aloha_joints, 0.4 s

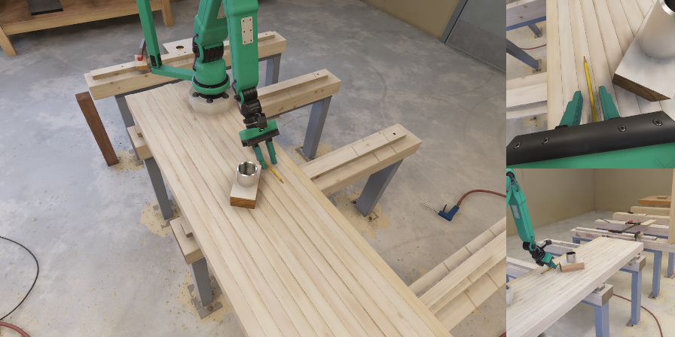R joints -47 25 146 -32 0, 268 284 643, 44 47 -76, 73 -69 0, 30. Camera 907 377 1333, -65 -14 -75, -26 97 4
[-0.814, 0.436, 2.555, -0.550, 0.001, 0.27]

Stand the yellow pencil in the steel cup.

[-0.815, 0.437, 2.554, -0.549, 0.002, 0.00]
